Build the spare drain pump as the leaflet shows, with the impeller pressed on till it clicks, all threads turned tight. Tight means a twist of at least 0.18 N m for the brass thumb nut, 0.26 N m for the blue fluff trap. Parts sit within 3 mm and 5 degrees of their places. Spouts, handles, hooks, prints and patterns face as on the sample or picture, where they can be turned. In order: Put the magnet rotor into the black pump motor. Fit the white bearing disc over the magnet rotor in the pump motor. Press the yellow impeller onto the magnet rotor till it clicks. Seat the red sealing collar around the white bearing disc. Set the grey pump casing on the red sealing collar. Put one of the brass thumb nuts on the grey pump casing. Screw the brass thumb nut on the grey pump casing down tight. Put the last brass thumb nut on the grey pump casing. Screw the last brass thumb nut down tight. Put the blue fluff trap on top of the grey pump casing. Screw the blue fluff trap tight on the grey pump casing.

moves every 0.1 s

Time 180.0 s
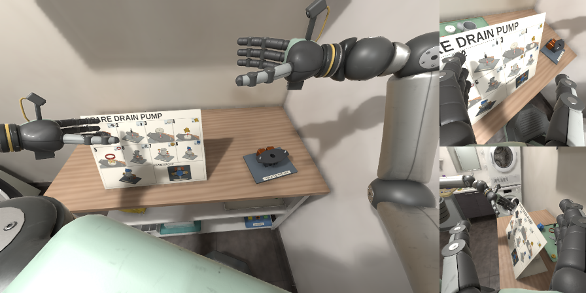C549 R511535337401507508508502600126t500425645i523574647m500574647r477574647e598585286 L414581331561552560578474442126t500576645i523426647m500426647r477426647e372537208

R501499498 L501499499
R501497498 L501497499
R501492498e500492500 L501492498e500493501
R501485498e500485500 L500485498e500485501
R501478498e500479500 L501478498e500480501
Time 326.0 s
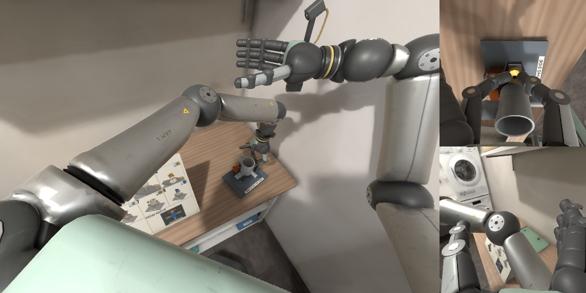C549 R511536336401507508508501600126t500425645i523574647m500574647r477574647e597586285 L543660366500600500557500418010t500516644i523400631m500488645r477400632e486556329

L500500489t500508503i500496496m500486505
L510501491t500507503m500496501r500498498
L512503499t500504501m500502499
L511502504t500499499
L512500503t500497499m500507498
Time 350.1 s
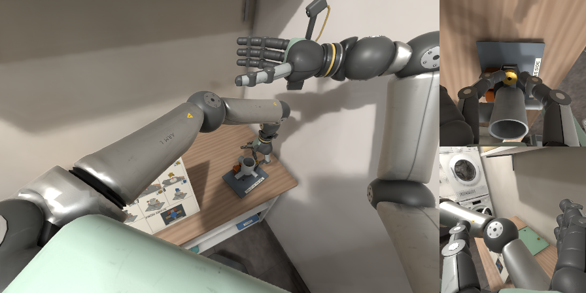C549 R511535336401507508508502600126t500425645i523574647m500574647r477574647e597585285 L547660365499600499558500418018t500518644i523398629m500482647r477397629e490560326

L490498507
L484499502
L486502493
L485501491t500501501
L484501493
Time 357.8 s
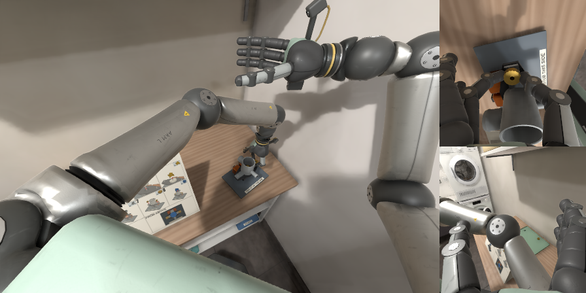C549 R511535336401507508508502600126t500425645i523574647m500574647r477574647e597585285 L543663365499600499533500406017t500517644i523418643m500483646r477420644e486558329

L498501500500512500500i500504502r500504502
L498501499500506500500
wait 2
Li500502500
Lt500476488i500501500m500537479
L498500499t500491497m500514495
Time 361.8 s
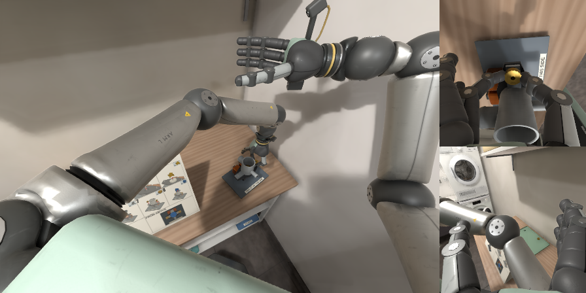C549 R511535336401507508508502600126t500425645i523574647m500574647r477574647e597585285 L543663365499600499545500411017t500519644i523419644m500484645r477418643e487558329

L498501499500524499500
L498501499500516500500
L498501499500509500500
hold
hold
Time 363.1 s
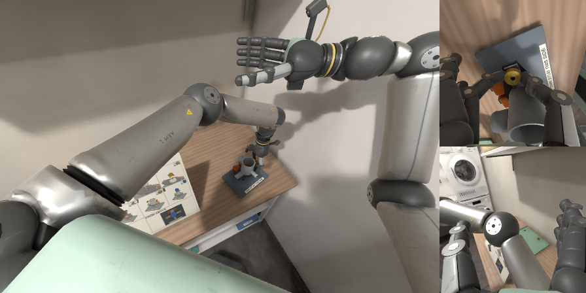C549 R511535336401507508508502600126t500425645i523574647m500574647r477574647e597585285 L543663365499600500521500402017t500519644i523422645m500484646r477422645e487555328

Lt500501500m500500501
L498499499m500499500
L498498499t500501500
L498492499500495500500m500500499
L498485499500488500500t500502500m500498500
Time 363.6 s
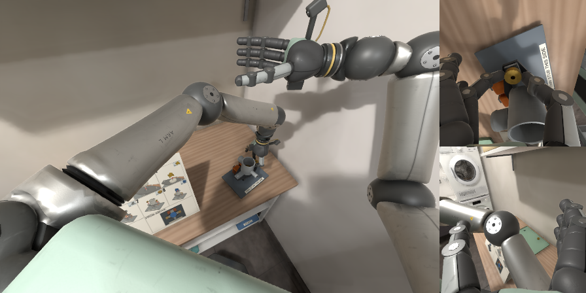C549 R511535336401507508508502600126t500425645i523574647m500574647r477574647e597585285 L543662365499600499523500403023t500521644i523422645m500481646r477422645e487554328

L497479500500481500500t500503499m500497499
L494477503500474500500t500503500i500493497m500496500r500493497
L486483511499468500500t500503500i500486492m500496500r500485491
L478491518498464501500t500502501i500484490m500497501r500484491
L473497522498463501500t500502501i500484489r500487491
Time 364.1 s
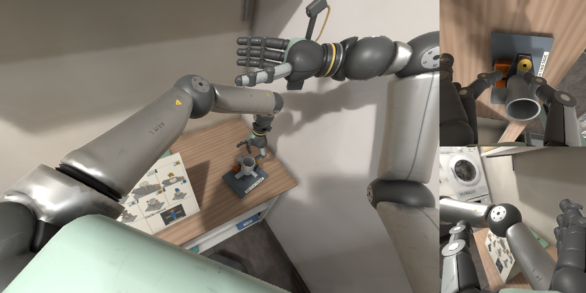C549 R511535336401507508508502600126t500425645i523574647m500574647r477574647e597585285 L538653370499600498568500427030t500524644i523411639m500477646r477409638e482552331

L471499524498463501500i500489492r500489492
L470499524498463501500i500492494r500495496
L471499522498463501500r500493494
L470499522498462500500r500496496
L469500521498462500500i500499499
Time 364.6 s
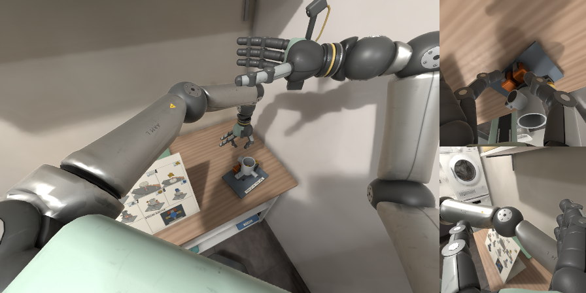C549 R511535336401507508508502600126t500425645i523574647m500574647r477574647e597585285 L524653382499600494598499482032t500526645i523398630m500476647r477399631e477557333

L468500520498462500500e498510501
L468500519498463500500e494505502
L467500518499462500500e488505504
L468500516499463499500e484506506
L467500514499463499500e480505506
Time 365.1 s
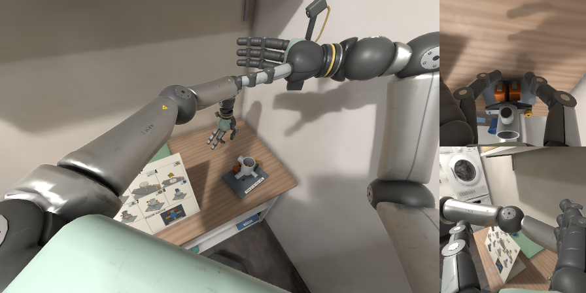C549 R511535336401507508508502600126t500425645i523574647m500574647r477574647e597585285 L506654394506600492582500557032t500526645i523397629m500476647r477398629e469560336

L466500513498462499500e477502506
L465500512499462498500e470503506
L464500512499463498500e470504505
L462501511499463498500
L461502509499462498500
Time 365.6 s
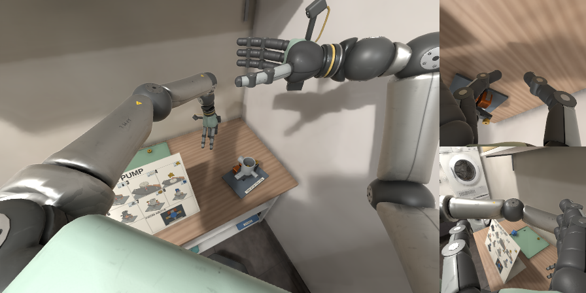C549 R511535336401507508508502600126t500425645i523574647m500574647r477574647e598585285 L488655403513599497525500597032t500526645i523397629m500476647r477398629e451561339

L459501509500462498500
L456502508500462499500
L453502506500462498500
L451502505501463498500
L445503503501463498500
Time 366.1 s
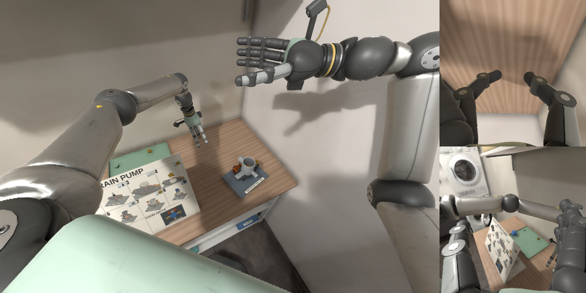C549 R511535336401507508508502600126t500425645i523574647m500574647r477574647e598585285 L463657408514599507455500590032t500526645i523397629m500476647r477398629e426564337

L443503501501465498500
L440504497501467499500
L440504494501470499500
L440504492501474499500
L441504490501478499500
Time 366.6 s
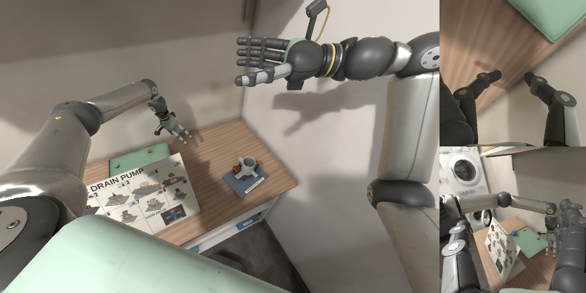C549 R511535336401507508508502600126t500425645i523574647m500574647r477574647e598585285 L434659408510598516415500553032t500526645i523397629m500476647r477398629e403567328

L442505487501482500500
L443505485501486500500
L448507483501490500500
L456509484501493500500
L465511486500496500500
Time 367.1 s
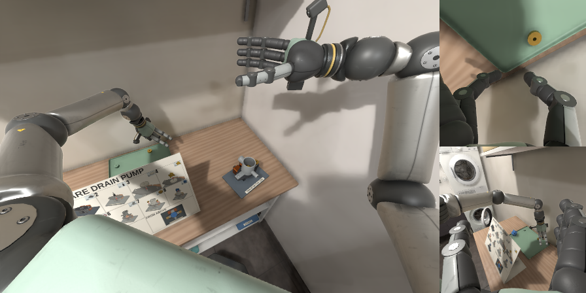C549 R511535336401507508508502600126t500425645i523574647m500574647r477574647e598585285 L402664400505598520404499527032t500526645i523397629m500476647r477398629e387568317

L474512489500498500500
L482510491
L489506494
L495501496
L499499497
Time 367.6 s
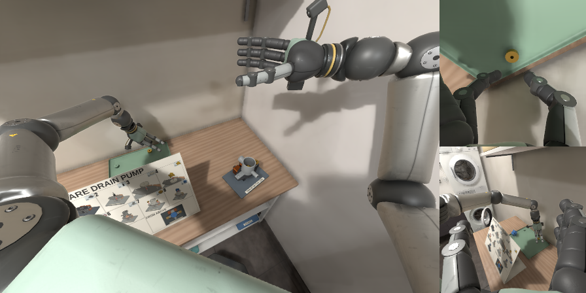C549 R511535336401507508508502600126t500425645i523574647m500574647r477574647e598585285 L393668396505598520403499525032t500526645i523397629m500476647r477398629e384569313

hold
hold
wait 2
L502498499
L504498499
hold
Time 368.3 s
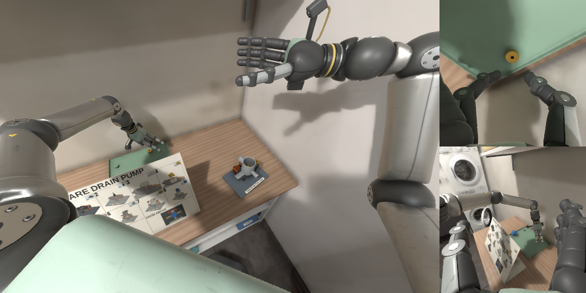C549 R511535336401507508508502600126t500425645i523574647m500574647r477574647e598585285 L393668396505598520403499525032t500526645i523397629m500476647r477398629e384569313

hold
hold
L500507497
L500517496
L500523496
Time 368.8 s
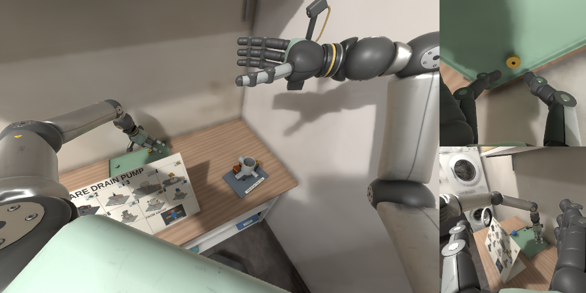C549 R511535336401507508508502600126t500425645i523574647m500574647r477574647e598585285 L393672396505598520403499525032t500526645i523397629m500476647r477398629e385571314

L500523498
L501519498
L500512499
L500505498
L501500499
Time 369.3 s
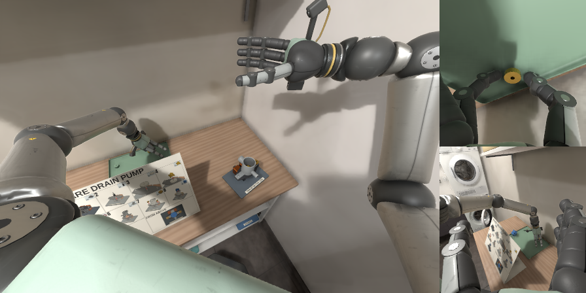C549 R511535336401507508508502600126t500425645i523574647m500574647r477574647e598585285 L393681396504598520403499525032t500526645i523397629m500476646r477398629e388575315

hold
Lt500501500
Lt500499500m500501500
Lt500495500m500505500
hold
Lm500505500
Lt500495500m500505500
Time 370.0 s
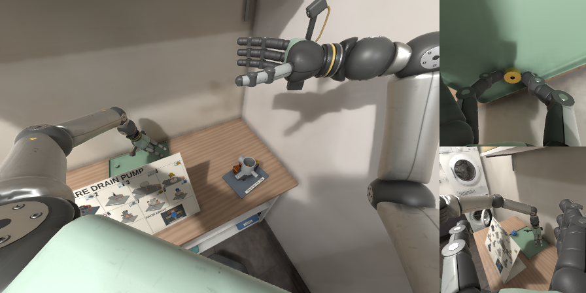C549 R511535336401507508508502600126t500425645i523574647m500574647r477574647e598585285 L393681396504598520403499525025t500522645i523397629m500480646r477398629e388575315

Lt500495500m500505500
Lt500499500m500501500
Lt500497499i500502502m500505498r500502502
Lt500496498i500505505m500507497r500505504
Lt500495499i500506505m500508498r500506505
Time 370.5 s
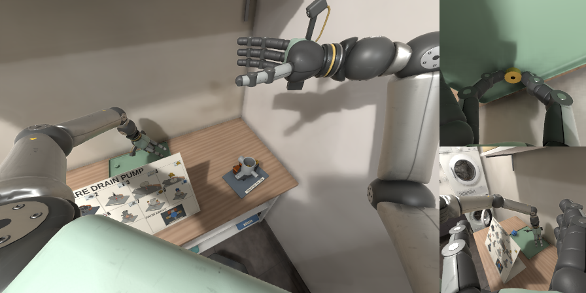C549 R511535336401507508508502600126t500425645i523574647m500574647r477574647e598585285 L393681396504598520403499525021t500521645i523399631m500482646r477399631e388575315

Lt500495499i500506505m500507498r500506505
Li500505504r500506505
Li500505504r500507505
L501498498r500507504
L501490498
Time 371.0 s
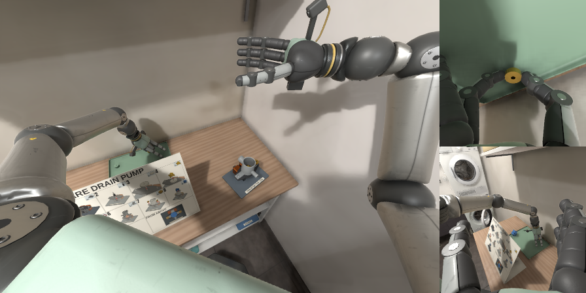C549 R511535336401507508508502600126t500425645i523574647m500574647r477574647e598585285 L393681396504598520403499525021t500521645i523406637m500482646r477408637e388575315

L502480499t500496499i500499499m500506498r500504502
L505467499m500505499r500500501
L512460498i500498498r500499500
L530463499500502500500i500501500r500498499
L549473499500504500500t500497499i500502501
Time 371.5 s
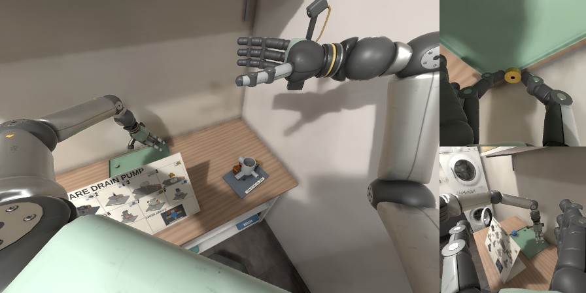C549 R511535336401507508508502600126t500425645i523574647m500574647r477574647e599585285 L400665396505598520403499526021t500521645i523407636m500482647r477411639e384568313

L558480499499505500500i500503502m500506498e513494513
L560483499499505500500
L560484497500506500500
L559485493500506500500
L559485490500505499500
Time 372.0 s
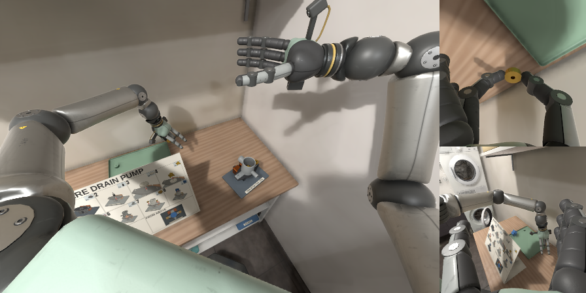C549 R511535336401507508508502600126t500425645i523574647m500574647r477574647e598585285 L428657395506598519406499535021t500521645i523409638m500482647r477410639e391567320

L559486487500505499500
L559487484500506500500
L558487482500506500500
L558488479500506500500e526493517
L556489476500506500500e526485517
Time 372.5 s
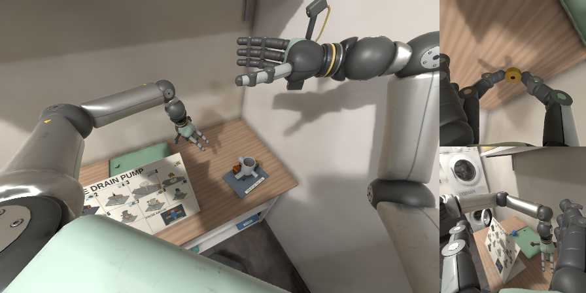C549 R511535336401507508508502600126t500425645i523574647m500574647r477574647e598585285 L460650388509598519410500545021t500521645i523409638m500482647r477410639e402567327

L556490472499506500500e529485517
L554491470499506500500e531486516
L552492467500506500500e533486515
L551493464500506500500e532485513
L549495462500506500500e536489512
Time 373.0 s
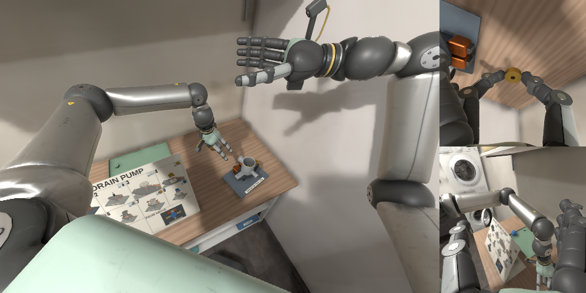C549 R511535336401507508508502600126t500425645i523574647m500574647r477574647e598585285 L492646371511598517417499555021t500521645i523409638m500482647r477410639e417558335

L547495460500505500500e536489510
L545496458499505500500e539487509
L544498457499506499500e541487507
L537505461500505500500e537497505
L531510468500504500500e532504503
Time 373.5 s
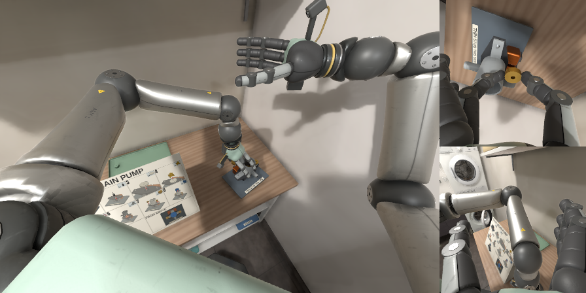C549 R511535336401507508508502600126t500425645i523574647m500574647r477574647e597585285 L515645350512598516422499563021t500521645i523409638m500482647r477410639e437552340

L517520480e520513501
L507525492
L500522498
L499514499
L500506499
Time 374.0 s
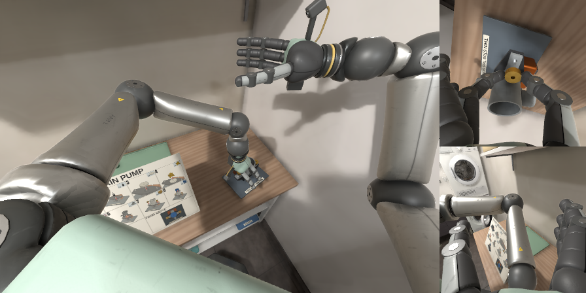C549 R511535336401507508508502600126t500425645i523574647m500574647r477574647e598585285 L520656345512598515424500565021t500521645i523409638m500482647r477410639e443559339

hold
hold
hold
hold
hold
L498499499
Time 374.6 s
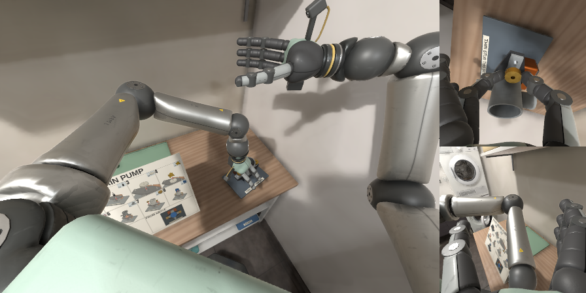C549 R511535336401507508508502600126t500425645i523574647m500574647r477574647e598585285 L520657345513598515424500565021t500521645i523409638m500482647r477410639e443560340

hold
hold
L499499499
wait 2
L499506500
L499512501
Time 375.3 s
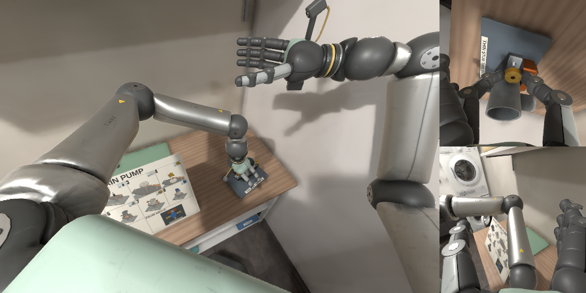C549 R511535336401507508508502600126t500425645i523574647m500574647r477574647e598585285 L520658345513598515424500565021t500521645i523409638m500482647r477410639e443560340

L499513501
L500509500
L499505499
hold
hold
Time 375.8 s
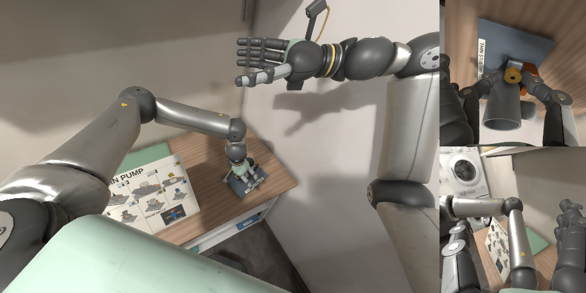C549 R511535336401507508508502600126t500425645i523574647m500574647r477574647e597585285 L520662346513598515424500565021t500520645i523409638m500482647r477410639e443563339

hold
L499501499500514500500
L499500499500526500500t500496499i500501500m500506498
L499500499500520500500i500502501m500507498r500501501
L499500499500508500500i500502501r500502501
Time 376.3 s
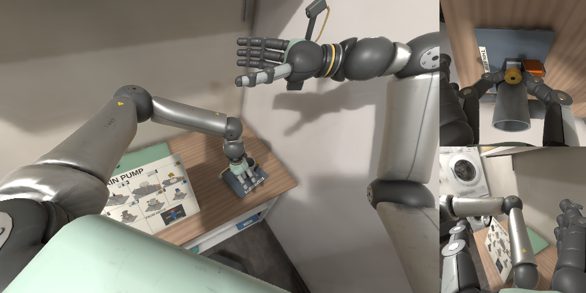C549 R511535336401507508508502600126t500425645i523574647m500574647r477574647e598585285 L520662346516598512442500581020t500520645i523411639m500482647r477410639e441562339

Lm500506498
Li500501501m500507498r500502501
Lt500497499m500505498
Lt500499500m500502500r500499500
L499499499t500501500i500500499m500499500
L499498499
L500498499500500501500t500501500i500499499m500499500
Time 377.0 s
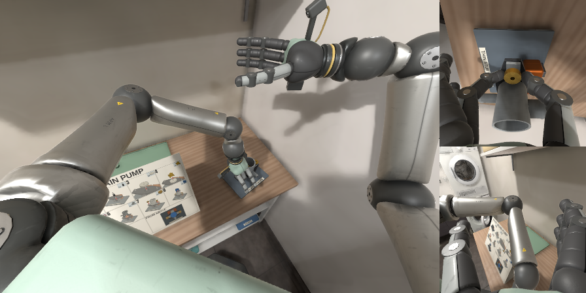C549 R511535336401507508508502600126t500425645i523574647m500574647r477574647e598585285 L519662346516598511443500582023t500521645i523412639m500481647r477411640e440562339

L500496500496500505500t500502500
L501494500493500510500t500503500m500498500
L502493500493500511500t500502500
L502494500494500510500m500499499
L502494504496500506500i500495497r500495496
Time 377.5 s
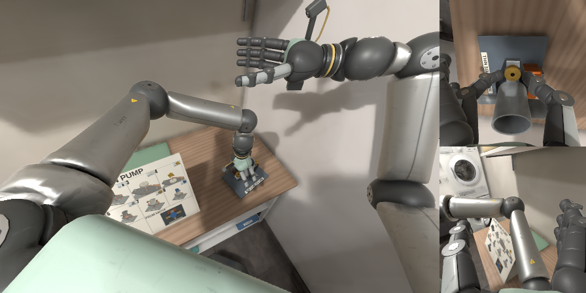C549 R511535336401507508508502600126t500425645i523574647m500574647r477574647e597585285 L520660346500600500443500582027t500524645i523411639m500479647r477411640e451559339

L502493507i500491494m500499500r500491493
L501495505i500490493r500490492
Li500492494r500491493
L500499500i500494496
hold
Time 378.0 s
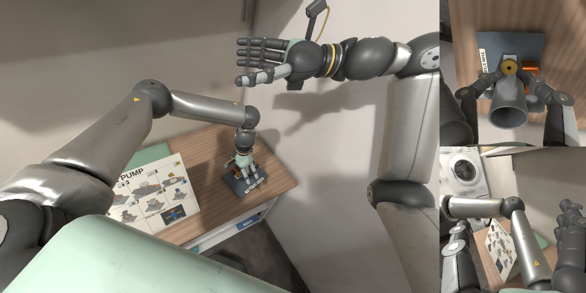C549 R511535336401507508508502600126t500425645i523574647m500574647r477574647e598585285 L521658348500600500443500582028t500524645i523398630m500478647r477399630e454558339

Lt500498500m500502500r500498498
L499501499t500495500m500505500r500499499
L498502498t500491497m500513496r500501501e502500500
L495504495t500499500i500498498m500501500r500499500e498501500
L491504491t500497499m500506498e496502501
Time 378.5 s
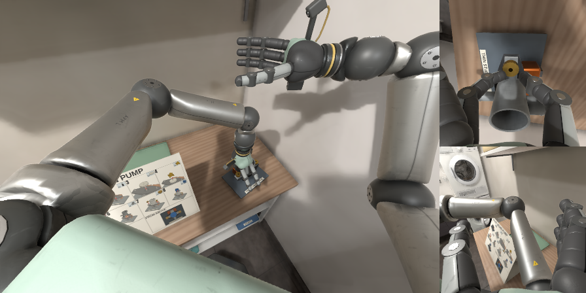C549 R511535336401507508508502600126t500425645i523574647m500574647r477574647e597585285 L520659347500600500443500582018t500519644i523400631m500483646r477397629e453558339

L485502491t500488496i500501500m500521492r500503503
L484501493t500478490i500504503m500533483r500506505
L493500493t500479490i500506505m500533483r500508506
L505499492t500506503i500498498m500495503r500496497
L511501495t500507503i500494495m500492503r500495496
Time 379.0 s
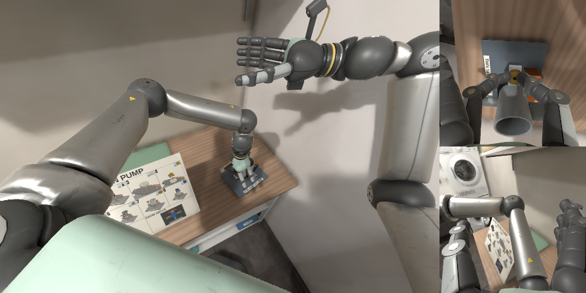C549 R511535336401507508508502600126t500425645i523574647m500574647r477574647e598585284 L518659344499600500443499582008t500516644i523406636m500490645r477405635e452558339

L514503500t500507503m500490503
L515504503m500494501r500496497
L514503504m500499500r500496497
L504502507i500496497
L492501509
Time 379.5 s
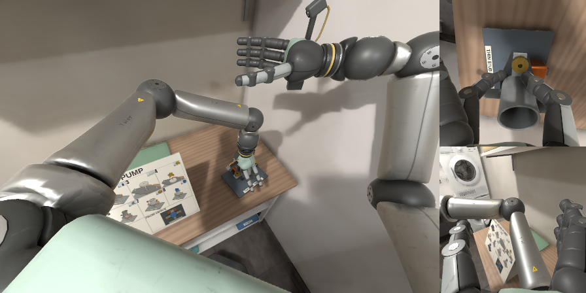C549 R511535336401507508508502600126t500425645i523574647m500574647r477574647e597585285 L522659347499600500443499582022t500522646i523401633m500482647r477398630e456558339

L486501502t500499500i500496496
L486501493t500498499i500497497
L487500490t500497499
L487498492
L498497492m500502499
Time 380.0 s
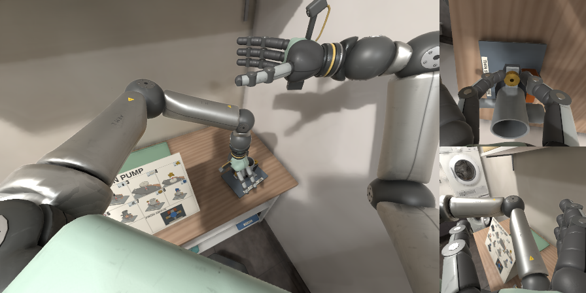C549 R511535336401507508508502600126t500425645i523574647m500574647r477574647e598585285 L516660345500600500443500582020t500520645i523398629m500482647r477398629e450558340

L509498491
L513500497m500501500
L513502504
L515503505t500497499
L514503504
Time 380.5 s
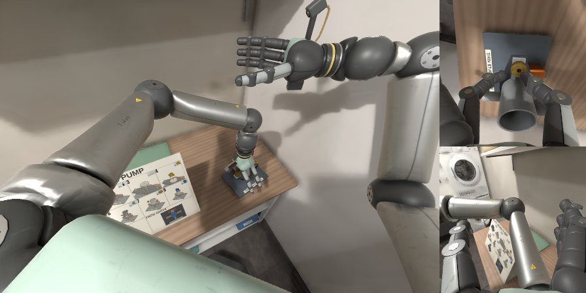C549 R511535336401507508508501600126t500425645i523574647m500574647r477574647e598585285 L521659346499600501443499582019t500520645i523398629m500483647r477397629e455558339

L504501506t500498500
L492500507t500497500
L486500501
L487502494t500500501
L487501491t500501500e491498501
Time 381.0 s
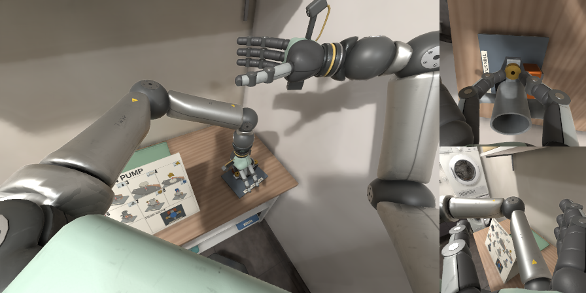C549 R511535336401507508508502600126t500425645i523574647m500574647r477574647e598585285 L518660346500600500443500582019t500519645i523398629m500482647r477397629e452559339

L487499492
L497498491
L509498491
L513500497
L513503504
